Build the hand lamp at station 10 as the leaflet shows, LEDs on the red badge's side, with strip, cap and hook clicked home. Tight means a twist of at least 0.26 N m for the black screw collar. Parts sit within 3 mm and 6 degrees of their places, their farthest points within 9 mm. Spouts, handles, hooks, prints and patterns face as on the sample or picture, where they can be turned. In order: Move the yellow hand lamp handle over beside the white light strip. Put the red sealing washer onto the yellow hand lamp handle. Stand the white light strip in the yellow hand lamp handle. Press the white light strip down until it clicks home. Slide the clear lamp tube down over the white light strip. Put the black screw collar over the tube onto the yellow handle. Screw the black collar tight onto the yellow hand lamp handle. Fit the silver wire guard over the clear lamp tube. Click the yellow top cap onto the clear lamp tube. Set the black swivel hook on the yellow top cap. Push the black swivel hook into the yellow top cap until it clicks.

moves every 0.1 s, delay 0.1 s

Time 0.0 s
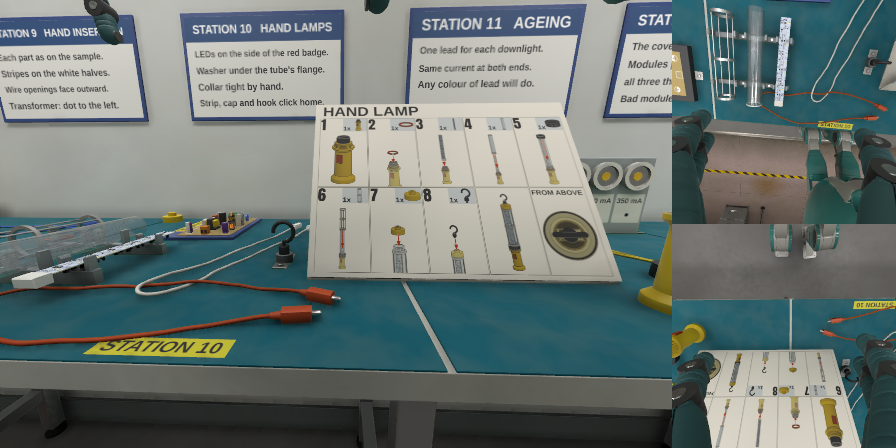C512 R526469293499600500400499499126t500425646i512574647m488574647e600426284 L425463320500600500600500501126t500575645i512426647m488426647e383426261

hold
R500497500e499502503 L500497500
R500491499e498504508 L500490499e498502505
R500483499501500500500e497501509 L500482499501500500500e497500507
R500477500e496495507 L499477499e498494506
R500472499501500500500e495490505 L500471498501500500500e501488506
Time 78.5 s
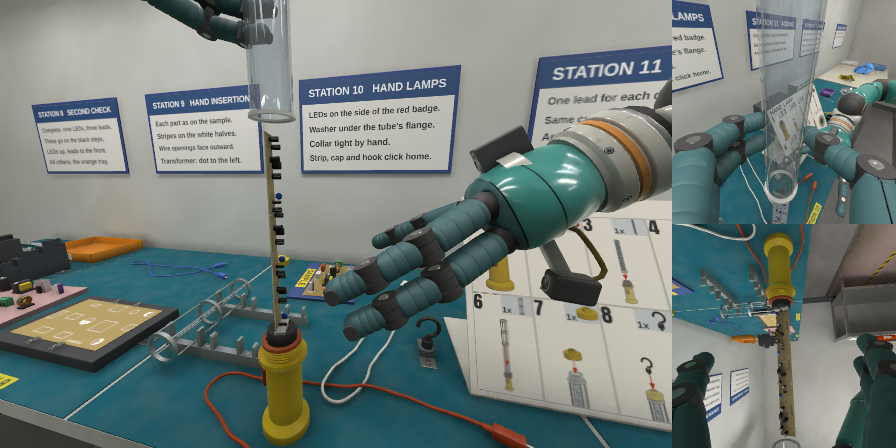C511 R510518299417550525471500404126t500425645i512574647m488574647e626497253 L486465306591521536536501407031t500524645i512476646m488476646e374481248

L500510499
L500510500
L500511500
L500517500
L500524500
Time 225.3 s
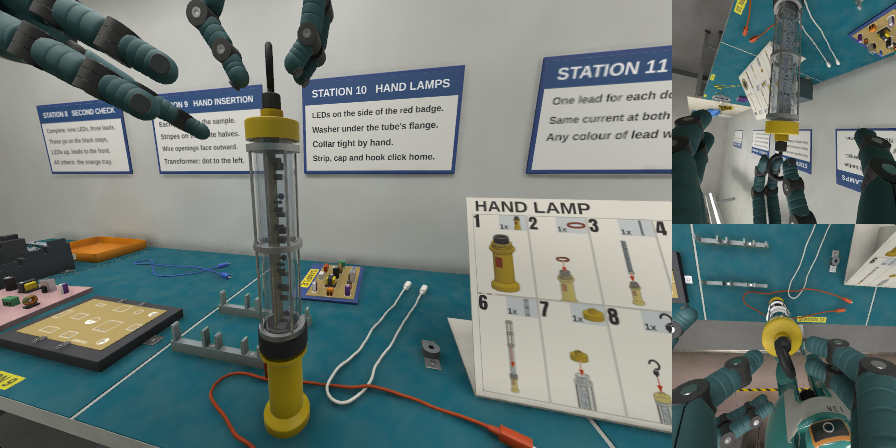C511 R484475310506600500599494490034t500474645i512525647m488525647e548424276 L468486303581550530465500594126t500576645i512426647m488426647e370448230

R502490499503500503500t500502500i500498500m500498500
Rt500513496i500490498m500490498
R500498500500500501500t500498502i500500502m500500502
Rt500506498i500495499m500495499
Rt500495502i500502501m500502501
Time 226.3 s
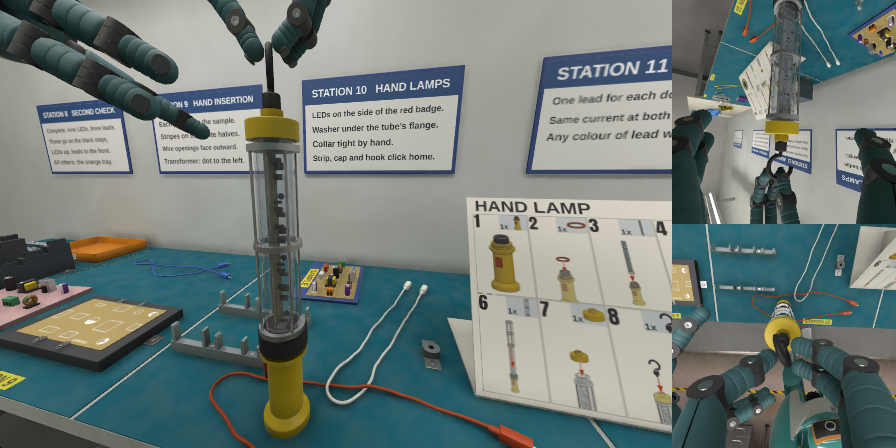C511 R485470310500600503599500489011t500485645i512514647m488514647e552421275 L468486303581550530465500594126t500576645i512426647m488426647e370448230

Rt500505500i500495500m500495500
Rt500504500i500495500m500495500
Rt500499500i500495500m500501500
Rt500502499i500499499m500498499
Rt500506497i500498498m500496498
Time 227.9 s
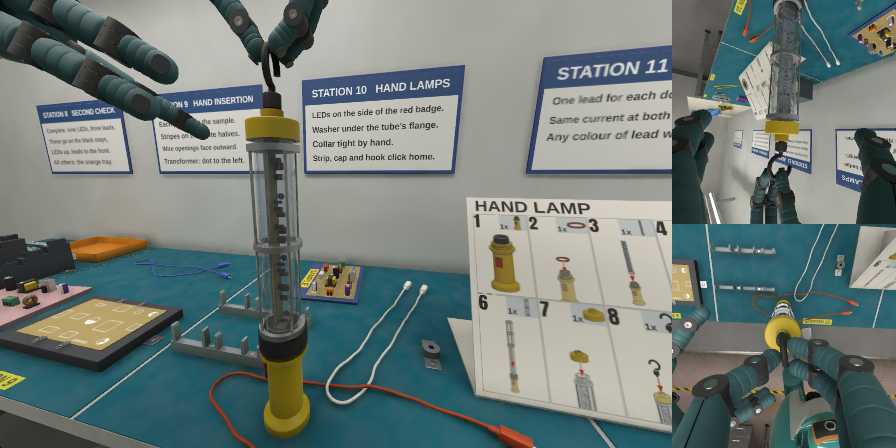C511 R485470310500600503599500489006t500488646i512511646m488512647e552421275 L468486303581550530465500594126t500576645i512426647m488426647e370448230

R500502500t500484500i500516500m500515500
R500503500t500478500i500522500m500522500
R500503500t500476500i500524500m500523500
R500503500
R500504500
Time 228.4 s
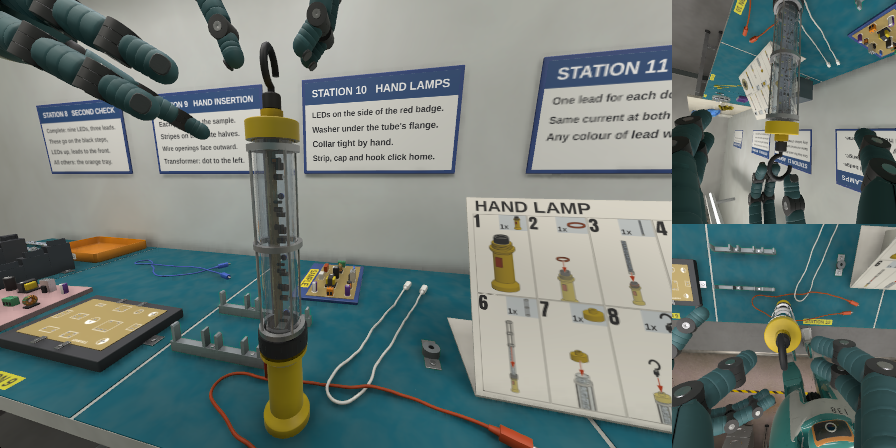C511 R485472310500600503599500489056t500463646i512536646m488536647e552422275 L468486303581550530465500594126t500576645i512426647m488426647e370448230

R500505500
R500507500
R500510500
R500512500
R500512500
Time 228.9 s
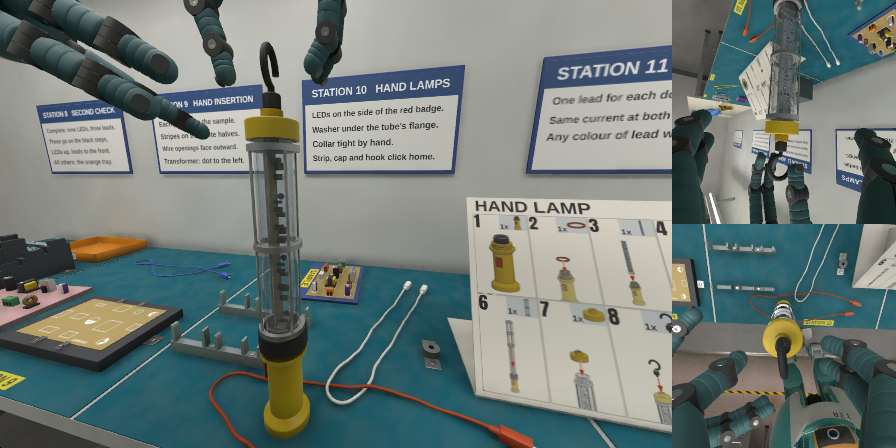C511 R485476310500600503599500488067t500457645i512542646m488541647e553423276 L468486303581550530465500594126t500576645i512426647m488426647e370448230

R500511500
R500510500
R500506500
hold
hold
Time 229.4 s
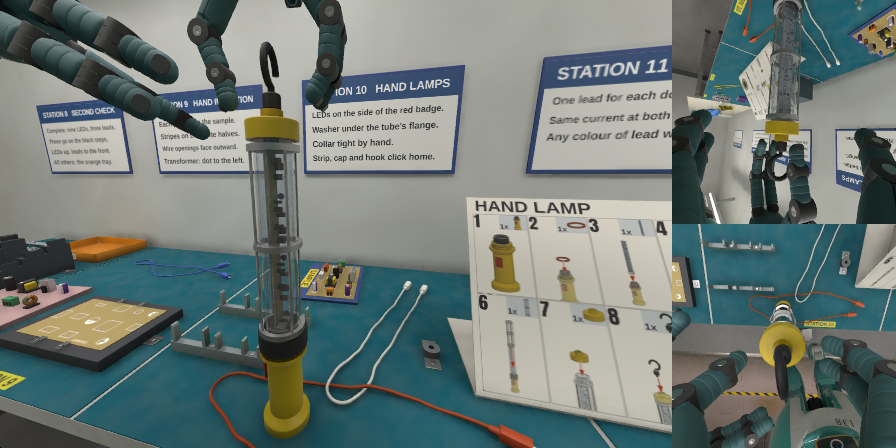C511 R485480310500600503599500489067t500457645i512542646m488541647e553425277 L468486303581550530465500594126t500576645i512426647m488426647e370448230

R500495500500501500500t500504500i500496500m500496500
R500491500t500512500i500488500m500488500
R500489500500501500500t500512500m500488500
R500488500500502500500t500512500i500488500m500488500
R500487500500502500500t500512500i500488500m500488500e496493495
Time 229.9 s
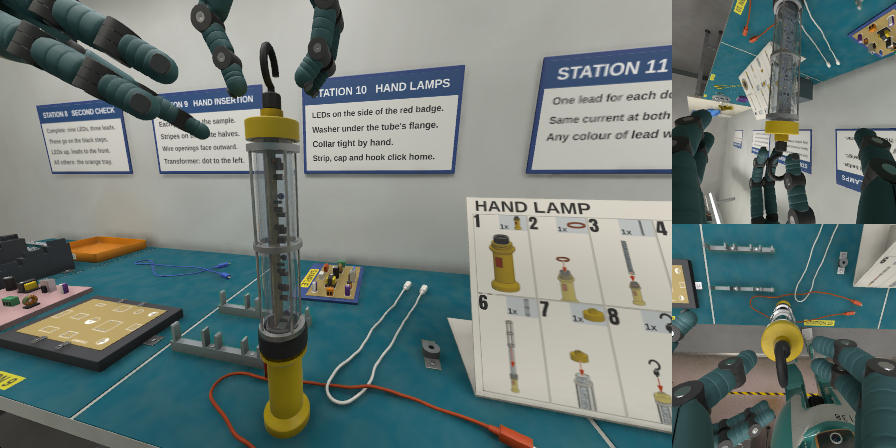C511 R485477310500600503599500487047t500468646i512532646m488531647e553424277 L468486303581550530465500594126t500576645i512426647m488426647e370448230

R500488500500502500500t500512500i500488500m500488500
R500489500t500502500i500499500m500498500
R500491500500502500500t500506498i500496499m500495499
R499494500t500501500i500499500m500499500
Rt500505499i500496499m500496499
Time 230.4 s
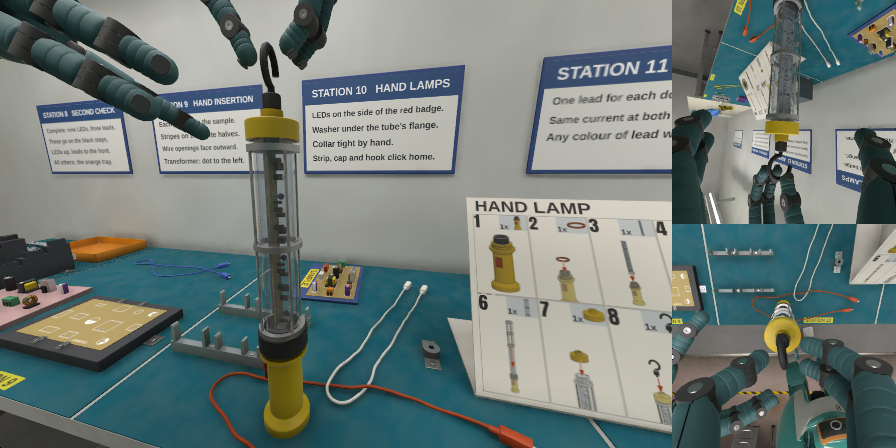C511 R485471310500600503599500483025t500479645i512522646m488521646e552421275 L468486303581550530465500594126t500576645i512426647m488426647e370448230

R500500500t500506499i500495499m500495499
Rt500499500i500501500m500500501
Rt500501500i500499500m500498500
Rt500502501i500498501m500497501
Rt500503501m500495500
Rt500503501i500497501m500495500
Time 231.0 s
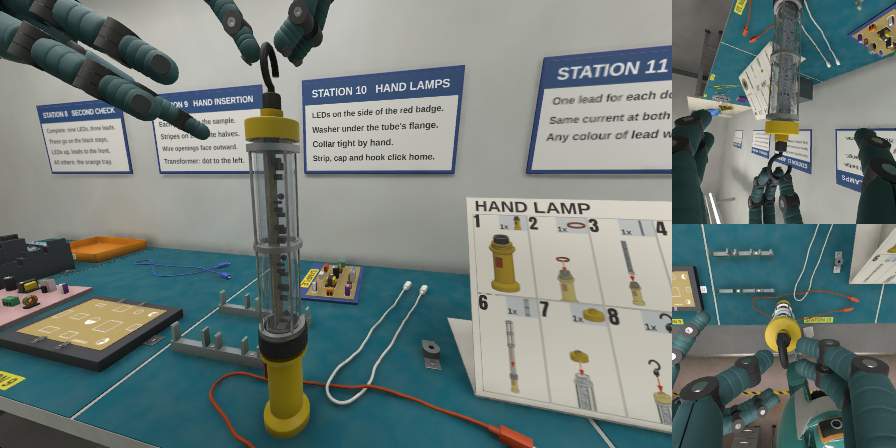C511 R485471310500600503599500483018t500483645i512519646m488517646e551421275 L468486303581550530465500594126t500576645i512426647m488426647e370448230

Rt500504500i500496500m500495500
Rt500505500i500495500m500495500
Rt500505500i500495500m500495500
Rt500505500i500495500m500495500
Rt500503500i500495500m500495500
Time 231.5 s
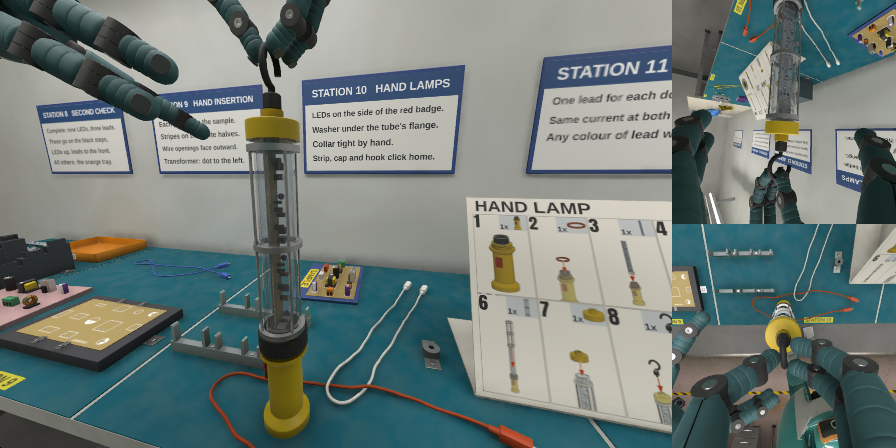C511 R485471310500600503599500483006t500489646i512513647m488510647e551421275 L468486303581550530465500594126t500576645i512426647m488426647e370448230

Rt500499500i500498500m500500499
Rt500504498i500498499m500497498
Rt500508496i500496498m500495497
Rt500511495i500495497m500493497
Rt500509496
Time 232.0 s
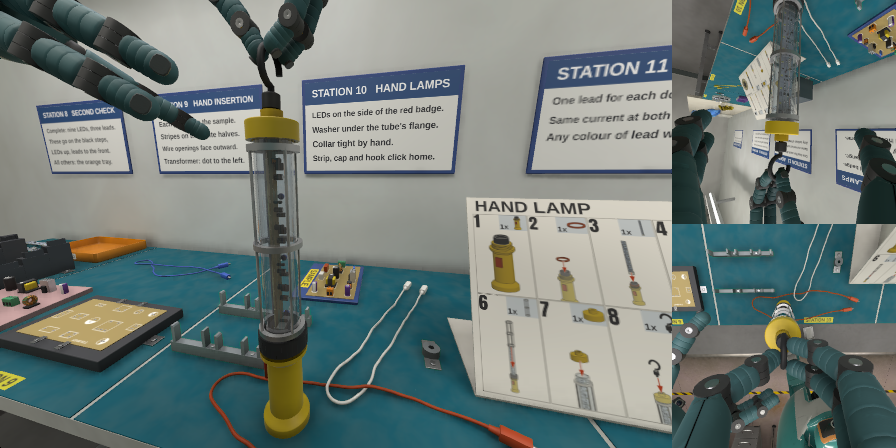C511 R485471310500600503599500483003t500490645i512511647m488509646e551421275 L468486303581550530465500594126t500576645i512426647m488426647e370448230

Ri500495498
Rm500493497
hold
Rt500506498i500496499m500494498
R500500500500499500500t500502499i500499499m500498499
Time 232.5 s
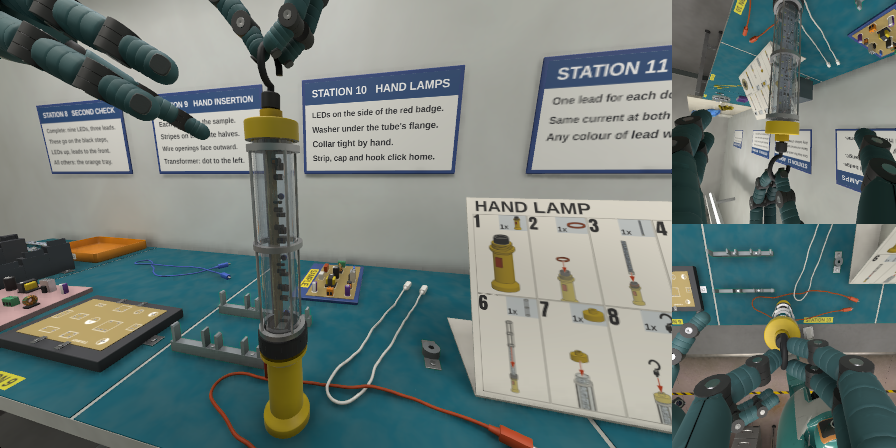C511 R485471310500600503599500483002t500491645i512511646m488509646e551421275 L468486303581550530465500594126t500576645i512426647m488426647e370448230

Rt500499500i500501500m500501500
Rt500498500i500502500m500502500
Rt500497500i500503500m500504500
R500500500500501500500t500496500i500504500m500504500
Rt500488500i500512500m500512500
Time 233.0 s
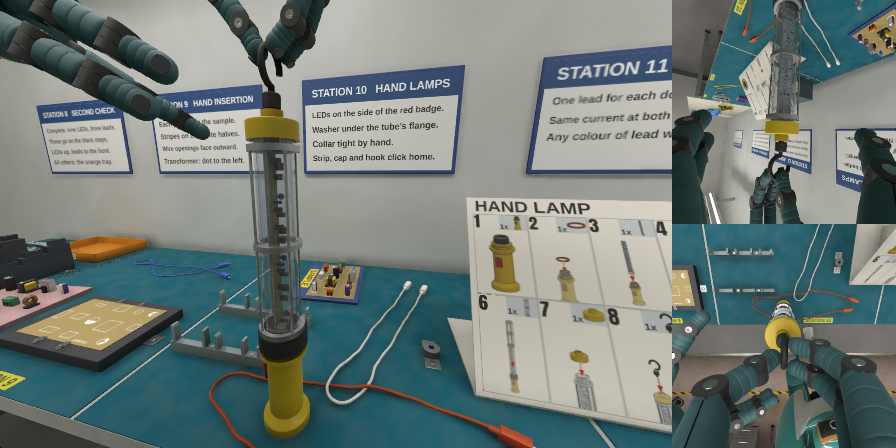C511 R485471310500600503599500484006t500488645i512512646m488511647e551421275 L468486303581550530465500594126t500576645i512426647m488426647e370448230

R500501500t500480500i500520500m500520500
R500503500t500475500i500526500m500526500
R500503501t500479500m500521500
R500503501
R500504500
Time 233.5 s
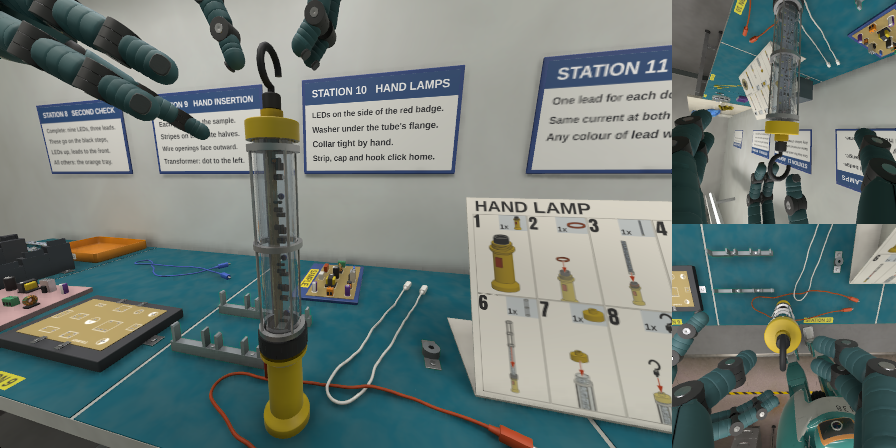C511 R485471310501600503599500483057t500463646i512537647m488536647e551422275 L468486303581550530465500594126t500576645i512426647m488426647e370448230

R500505500
R500507500
R500510500
R500512500
R500512500
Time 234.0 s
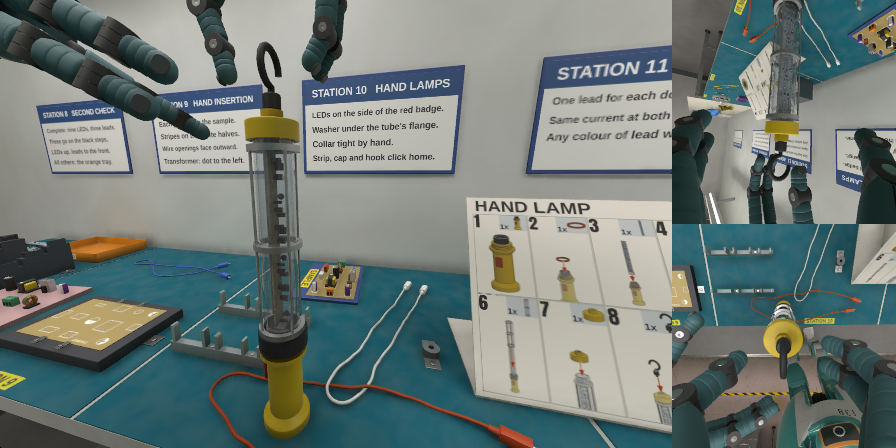C511 R485474310501600503599500483067t500457646i512542646m488541647e552423276 L468486303581550530465500594126t500576645i512426647m488426647e370448230

R500511500
R500510500
hold
R500502500
hold
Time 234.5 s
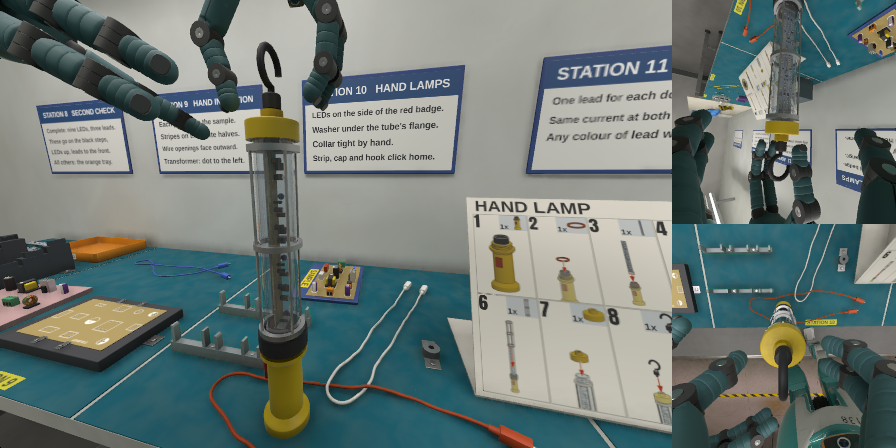C511 R485480310501600503599500483067t500457646i512542646m488541647e553425277 L468486303581550530465500594126t500576645i512426647m488426647e370448230

hold
R500496500500499500500t500508500i500491500m500492500
R500491500500498500500t500512500i500488500m500488500
R499489500500497500500t500512500i500488500m500488500
R499488500500497500500t500512500i500488500m500488500
R499488500500498500500t500512500i500488500m500488500
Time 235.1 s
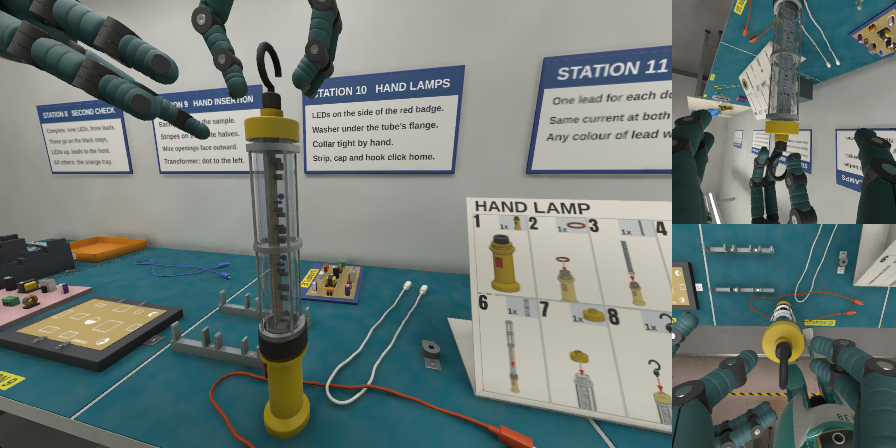C511 R485477310501600503599500486045t500468646i512531646m488530647e553424277 L468486303581550530465500594126t500576645i512426647m488426647e370448230

R499488500500498500500t500511500i500489500m500489500
R500489500500498500500t500504499i500498500m500497499e496494496
R500491500500498500500t500503500i500498500m500497500
R500495501t500503500i500499500m500498500
Rt500506498i500496499m500495499
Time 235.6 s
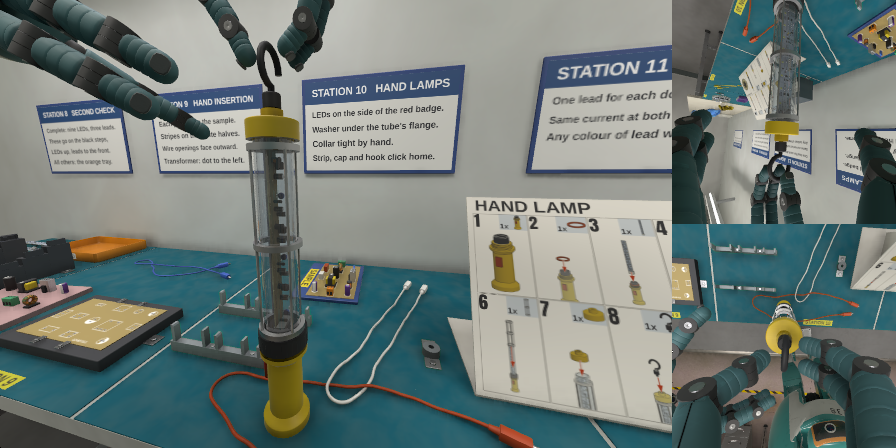C511 R485471310500600503600500490024t500479645i512521646m488520646e551421275 L468486303581550530465500594126t500576645i512426647m488426647e370448230

R500500500t500501500i500499500m500499500
Ri500498500
Rt500502501i500497501m500497501
Rt500504500i500496500m500496500
Rt500505500i500495500m500495500
Rt500505500i500495500m500495500
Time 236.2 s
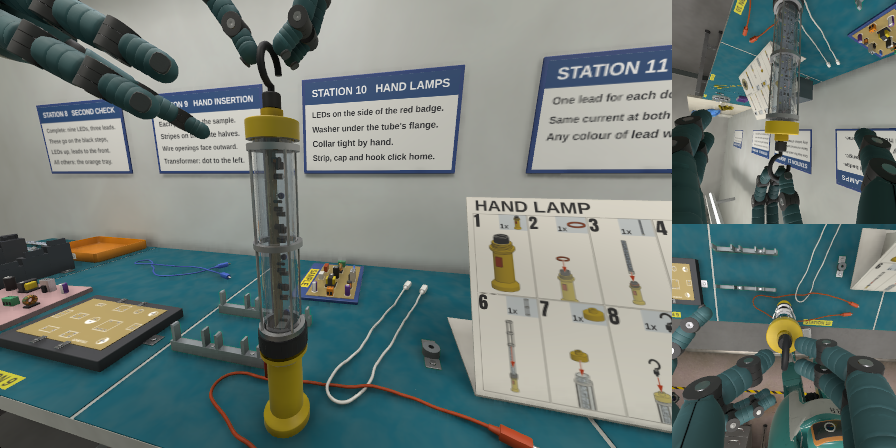C511 R485471310500600503600500490016t500484645i512517647m488516647e551421275 L468486303581550530465500594126t500576645i512426647m488426647e370448230

Rt500504500i500495500m500495500
Rt500505500i500495500m500495500
Rt500505500i500495500m500495500
Rt500502500i500495500m500495500
Rt500502499i500498499m500498499
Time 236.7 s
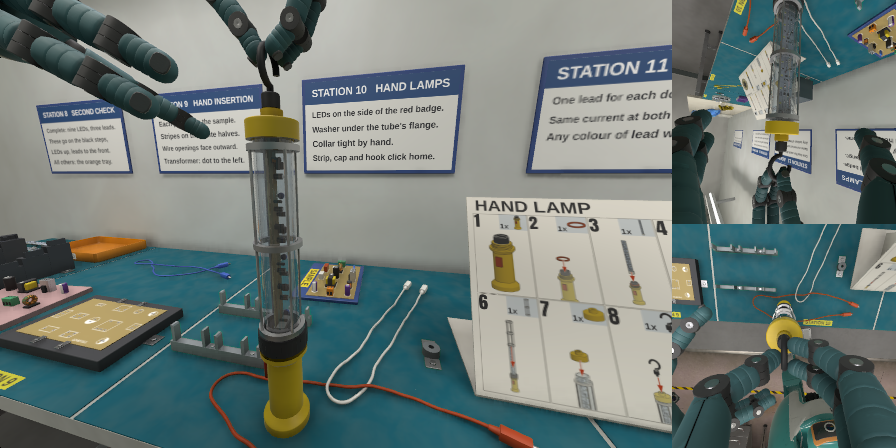C511 R485471310500600503600500490003t500490646i512511647m488510647e551421275 L468486303581550530465500594126t500576645i512426647m488426647e370448230

Rt500505497i500496498m500496498
R500500500t500509495i500495497m500494497
hold
Rt500509496i500494497m500493497
Rt500508497
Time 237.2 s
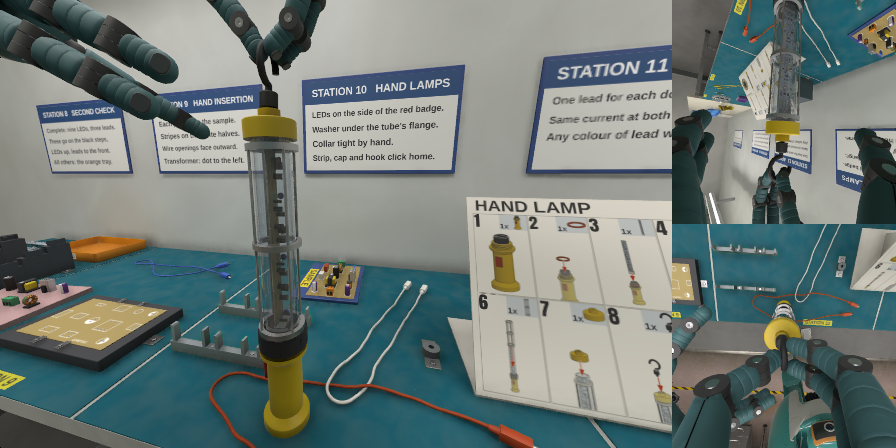C511 R485471310500600503600500490001t500491645i512510646m488509647e551421275 L468486303581550530465500594126t500576645i512426647m488426647e370448230

Ri500494498
hold
hold
R500500500500499500500t500504499i500497499m500497499
Rt500499500i500499500m500499500
Rt500499500i500501500m500502500
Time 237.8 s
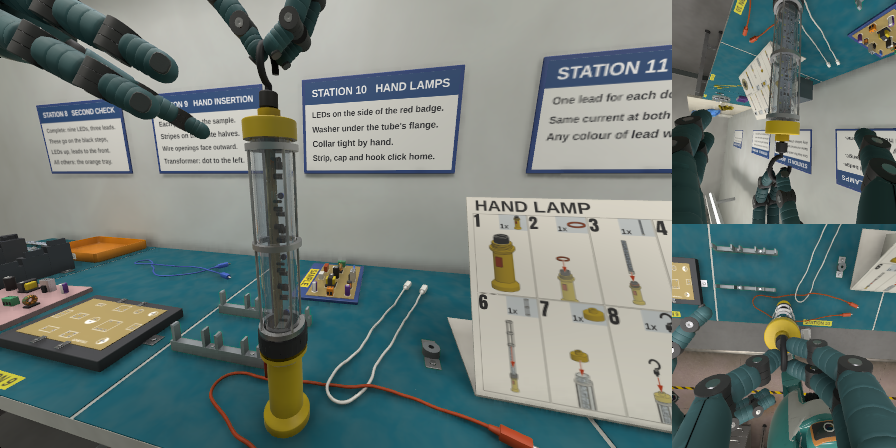C511 R485471310500600503600500491002t500490645i512510646m488509647e551421275 L468486303581550530465500594126t500576645i512426647m488426647e370448230

Rt500497500i500503500m500503500
R500500500500501500500t500497499i500504499m500504499
Rt500492500i500508500m500508500
R500501500t500484500i500516500m500516500
R500503500t500478500i500523500m500523500
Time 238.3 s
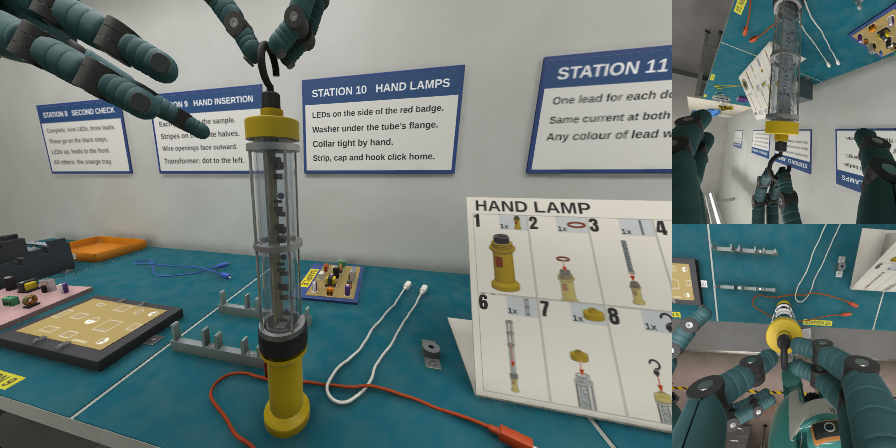C511 R485471310500600503600500490015t500484645i512516646m488515646e551421275 L468486303581550530465500594126t500576645i512426647m488426647e370448230

R500504500t500476500i500524500m500524500
R500503500i500516500
R500503500
R500504500
R500507500
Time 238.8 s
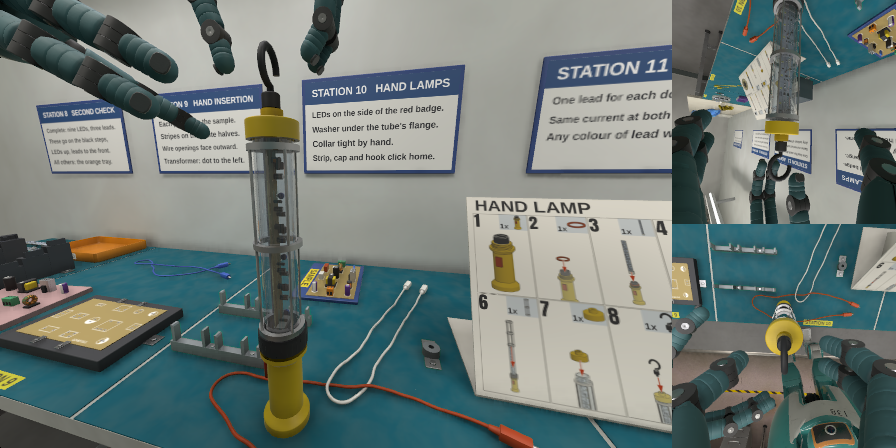C511 R485473310500600503600500490066t500458646i512541646m488541647e551422275 L468486303581550530465500594126t500576645i512426647m488426647e370448230

R500510500i500501500
R501512500
R501512500
R500511500
R500510500
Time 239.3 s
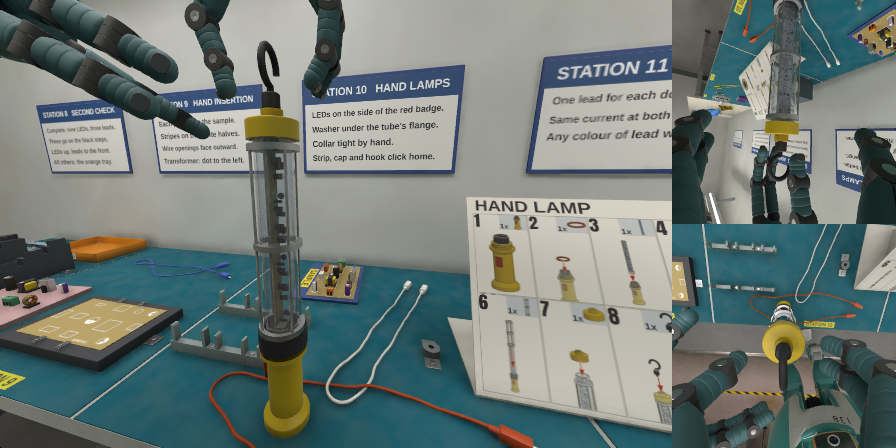C511 R485478310500600503600500490067t500457646i512541646m488541647e553424277 L468486303581550530465500594126t500576645i512426647m488426647e370448230

hold
R500502500
hold
hold
R500508500
R500516500499500500500
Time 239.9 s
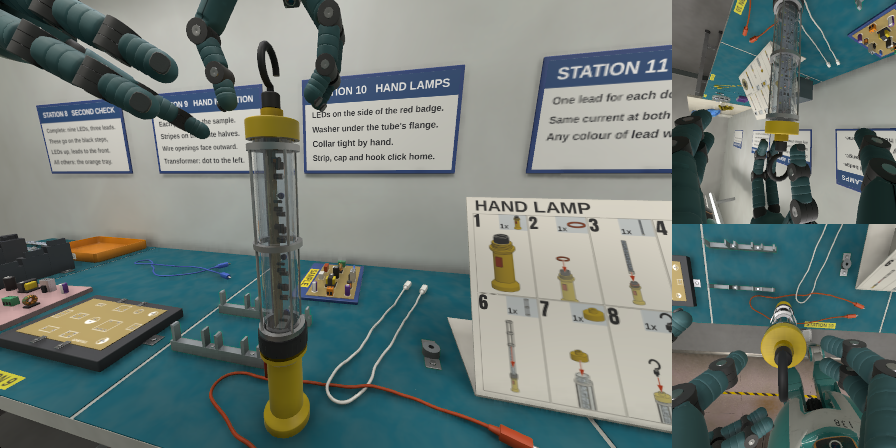C511 R485481310500600503600500490067t500457646i512541646m488541647e553425277 L468486303581550530465500594126t500576645i512426647m488426647e370448230

R500521500498500500500
R500522500498500501500
R500520500498500501500
R500515500e499503502
R500510500e498500500
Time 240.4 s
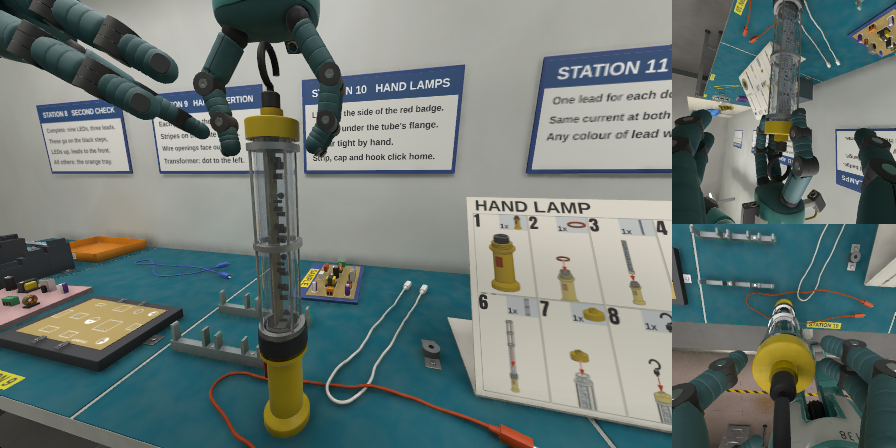C511 R485491310500600500600500490067t500457646i512541646m488541647e554429281 L468486303581550530465500594126t500576645i512426647m488426647e370448230

R500506500e499502501
R500507500
R500509500
R501511500
R501514500499500499500
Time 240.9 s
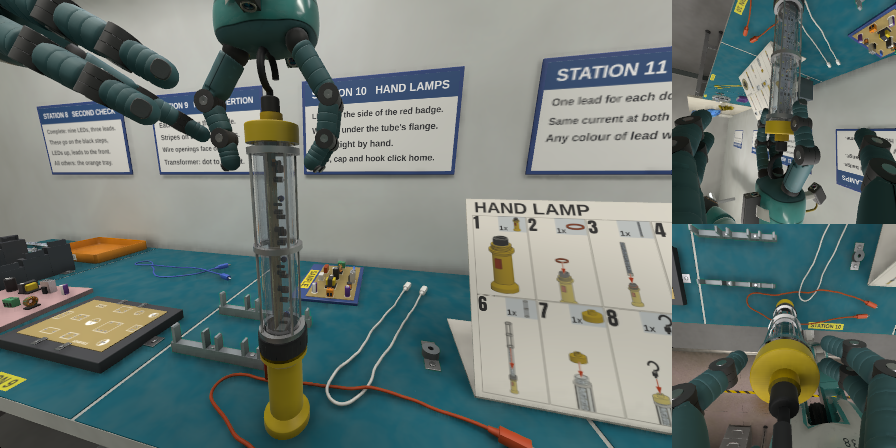C512 R481496308499600501599501488067t500457646i512541646m488541647e549432277 L464488302582550528467500594126t500576645i512426647m488426647e365450231

R501517500
R501518501
hold
R502518500
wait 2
R502512500
R502507500
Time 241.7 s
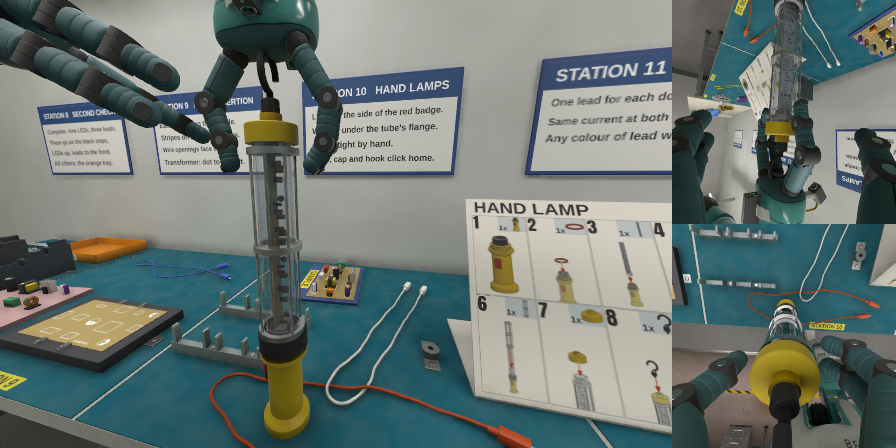C512 R481496309499600501599502487067t500457646i512541646m488541647e550432278 L464489302582550528467500594126t500576645i512426647m488426647e365450232

R501501501
R501493500
R500483500
R500472500
R500464500
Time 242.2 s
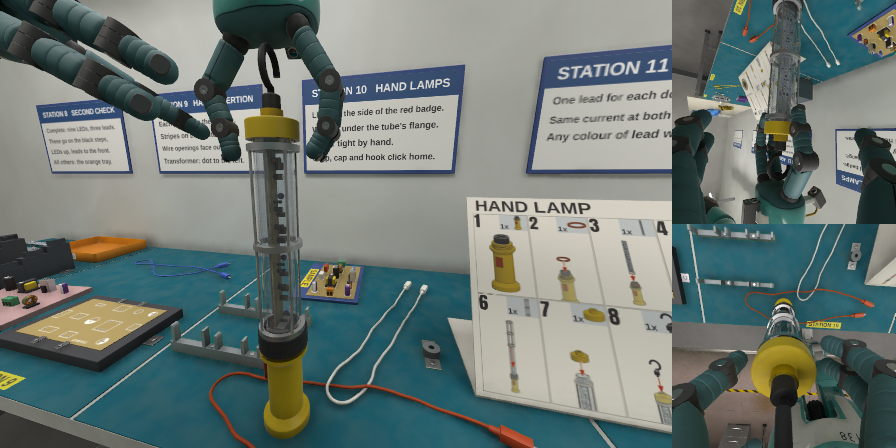C511 R485490310500600500600500490067t500457646i512541646m488541647e554429280 L468486303581550530465500594126t500576645i512426647m488426647e370448230

R500457500e493484489
R500454500e491483488
R503456497e494484488
R514468486
R526479476
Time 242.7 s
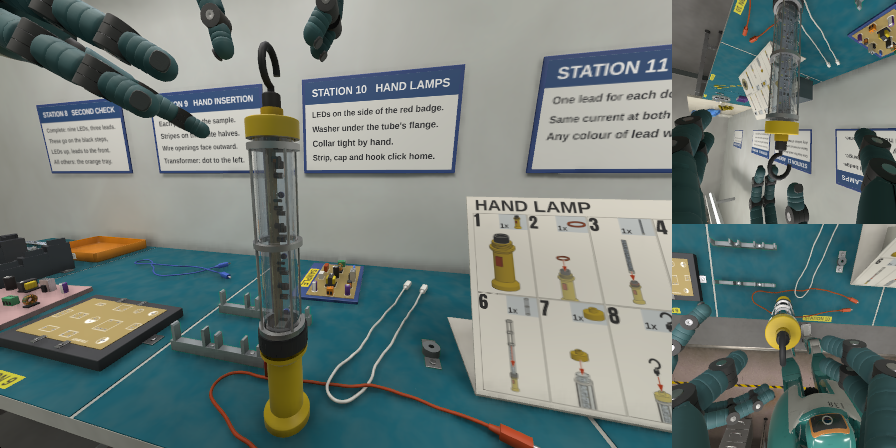C511 R485467310500600500600500490067t500457646i512541646m488541647e551421275 L468486303581550530465500594126t500576645i512426647m488426647e370448230

R533492470
R534498468
R532500470
R528500473
R520500480
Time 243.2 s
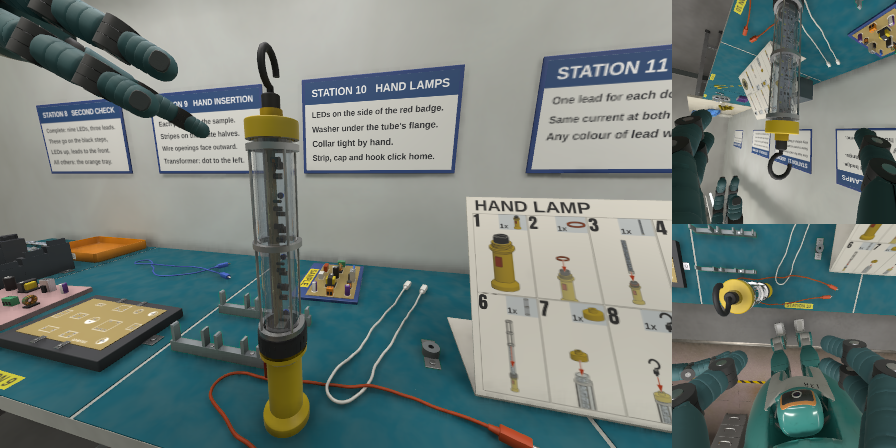C511 R502462294500600500600501490067t500457646i512541646m488541647e572414269 L468486303581550530465500594126t500576645i512426647m488426647e370448230

R513500487
R507501494
hold
hold
hold
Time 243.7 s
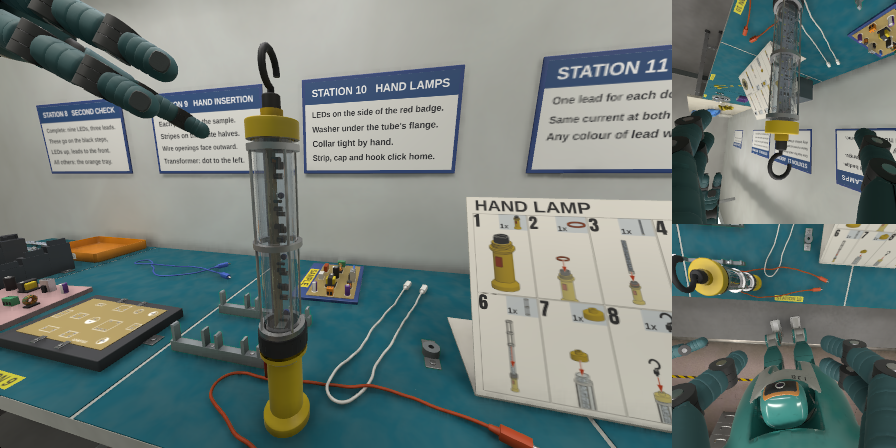C511 R509461288500600500600500490067t500457646i512541646m488541647e580414266 L468486303581550530465500594126t500576645i512426647m488426647e370448230

hold
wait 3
L494499498
L487496495
L477493492
L470491490
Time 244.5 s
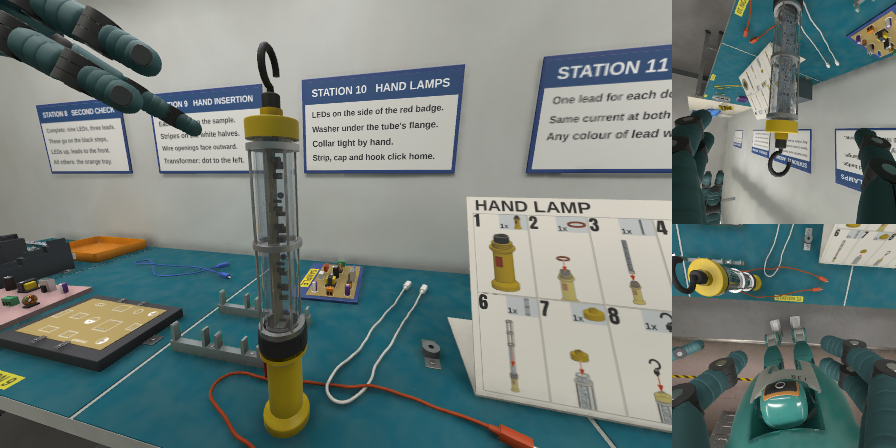C511 R509462288500600500600500490067t500457646i512541646m488541647e580414266 L466486302581550530465500594126t500576645i512426647m488426647e369448227

L467490489
L469491489
R500500501 L477493492
L486495495
L493498498
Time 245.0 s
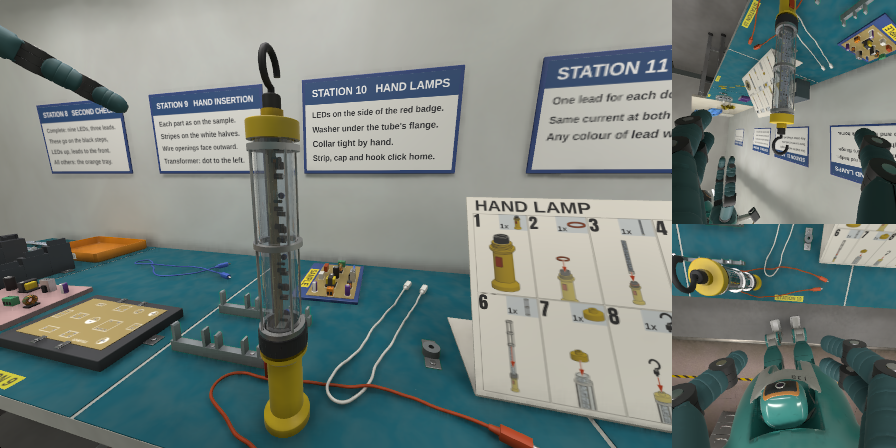C511 R509461288500600500600500490067t500457646i512541646m488541647e580414266 L449480296581550531465500594126t500576645i512426647m488426647e367448212

hold
hold
hold
hold
hold
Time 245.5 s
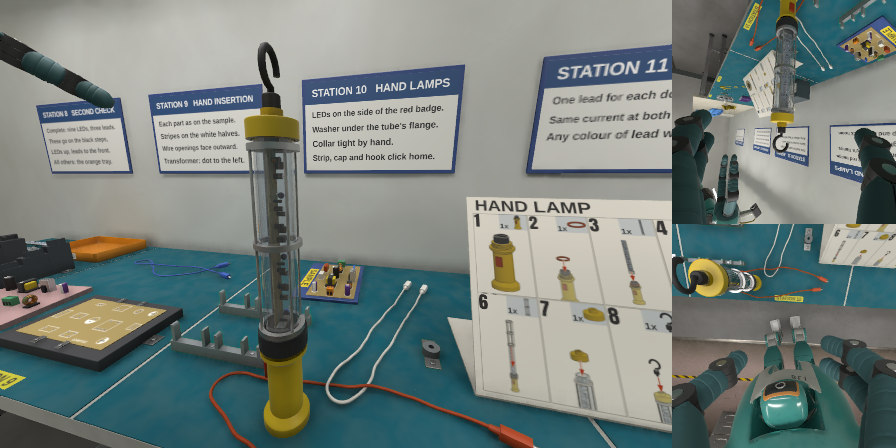C511 R509461288500600500600500490067t500457646i512541646m488541647e580414266 L448480296581550530465500594126t500576645i512426647m488426647e367448211

hold
hold
hold
hold
